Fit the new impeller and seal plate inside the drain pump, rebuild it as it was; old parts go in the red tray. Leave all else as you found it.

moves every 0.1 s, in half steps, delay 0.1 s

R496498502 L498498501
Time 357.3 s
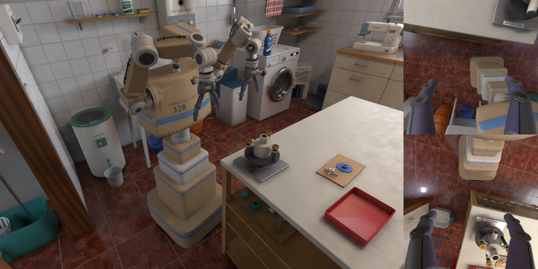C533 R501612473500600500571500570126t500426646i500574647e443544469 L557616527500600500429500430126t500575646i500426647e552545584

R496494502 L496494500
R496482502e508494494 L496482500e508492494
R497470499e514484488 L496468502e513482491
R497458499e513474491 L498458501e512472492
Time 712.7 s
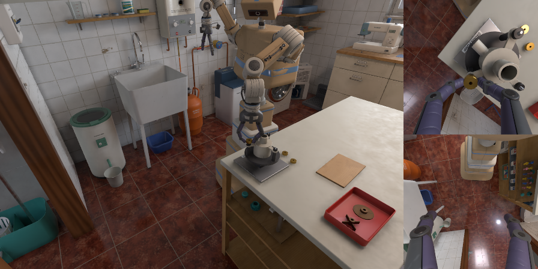C533 R505576604500600500538500408126t500426646i500574647e522511657 L544636449500600500598500481021t500519646i500481646e583544488

L502496503500614500500
L502496503500614500500
L502496503500612500500
L502496503498614501500
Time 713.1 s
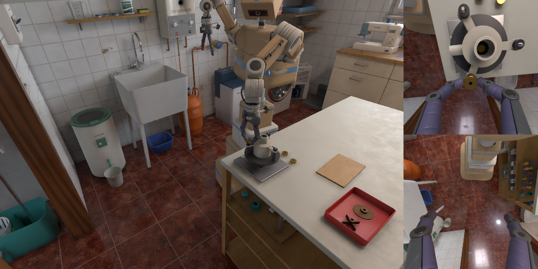C533 R505576604500600500538500408126t500426646i500574647e522511657 L544636449500600500541500409021t500519645i500481646e582541491

L502496503498616501500e493500504
L502496503499614498500e497508499
L502496503499612498500
L502496503500614500500e496504500
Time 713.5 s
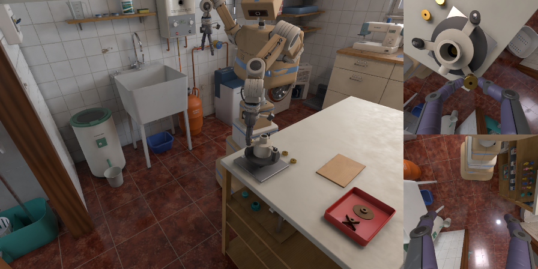C533 R505576604500600500538500408126t500426646i500574647e522511657 L544636449500600500460500409021t500519645i500481646e581540492

L502496503500616500500e499506498
L502496503500614500500e499506498
L502496503500616500500e497506499
L502496503500614500500
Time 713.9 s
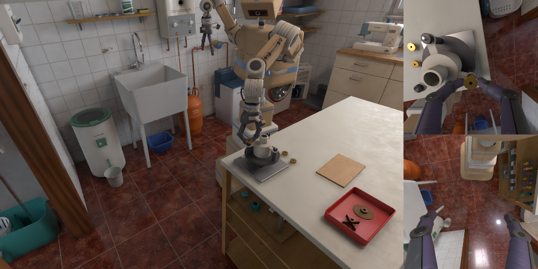C533 R505576604500600500538500408126t500426646i500574647e522511657 L544636449500600500404500471021t500519646i500481646e581540492

L502496503500614500500e498504501
L502496503498614501500e500508496
L502496503500614500500
L502496503500612500500e494504502
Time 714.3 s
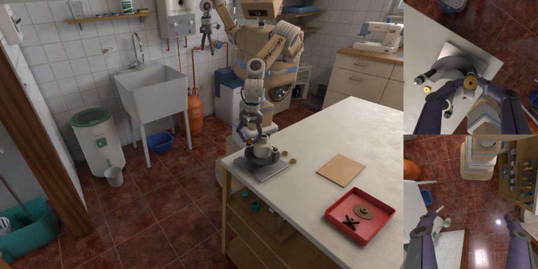C533 R505576604500600500538500408126t500426646i500574647e522511657 L544636449500600500409500541021t500519646i500482646e581540492

L502496503500592500500
L502496503500566500500e497506499
L502496503500536500500
hold
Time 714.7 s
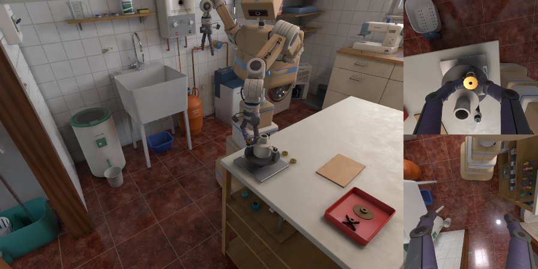C533 R505576604500600500538500408126t500426646i500574647e522511657 L544636449500600500458500591021t500519646i500482646e580539492

hold
L502496503500500500500t500491497i500514495
L502496503500498500500t500497499i500505498
L502496503500478500500t500501500i500499500
L502496503498452501500t500503500i500497500
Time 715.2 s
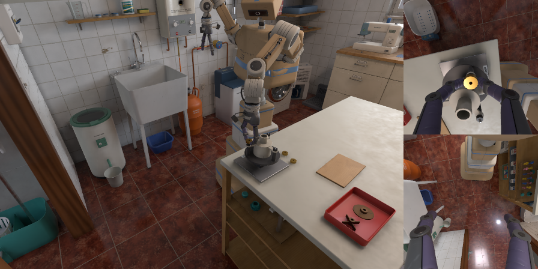C533 R505576604500600500538500408126t500426646i500574647e522511657 L544636449500600500458500591022t500520646i500481646e581540492

L501496502498420501500t500504500i500496500
L502496503500396500500
L502496503500386500500
L502496503500386500500t500501500i500498500
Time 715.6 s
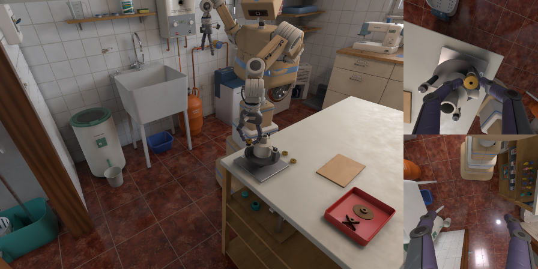C533 R505576604500600500538500408126t500426646i500574647e522511657 L544636449500600500413500548030t500524646i500477646e582541490

L502496503500388500500t500501500
L500496504500386500500
L500498504500386500500t500501500
L502498503500384500500
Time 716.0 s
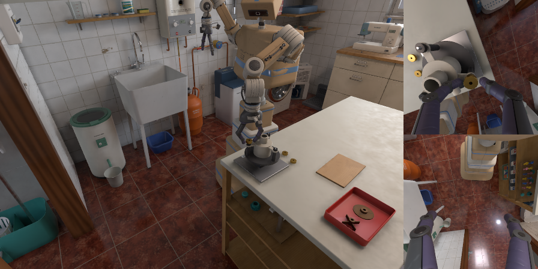C533 R505576604500600500538500408126t500426646i500574647e522511657 L544636449500600500406500467032t500525646i500476646e584544488

L502496503500388500500e496528490
L502496503500388500500
L502496503500384500500
L502496503500388500500
